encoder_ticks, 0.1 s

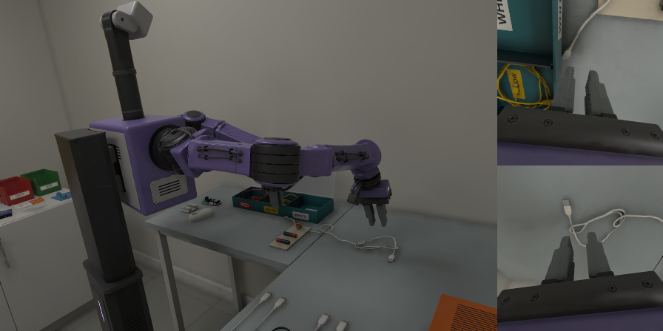R joints 114 88 53 97 63 74 154, 488 -525 121, 26 -5 -96, -26 96 -12, 22. L joints 92 -7 65 67 78 78 -33, 493 -105 70, 5 -2 -100, -99 -12 -4, 19. Torso joints 763. Base. Camera -336 -1012 573, 60 76 -26, 76 -64 -12
3344,3049,2656,3150,2765,2894,3795,22,3096,1969,2793,2808,2933,2940,1667,19,763,0,0,2048

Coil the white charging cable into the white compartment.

3266,2910,2656,3017,2860,2796,3644,22,3071,1884,2780,2707,2926,2922,1508,19,760,0,0,2048
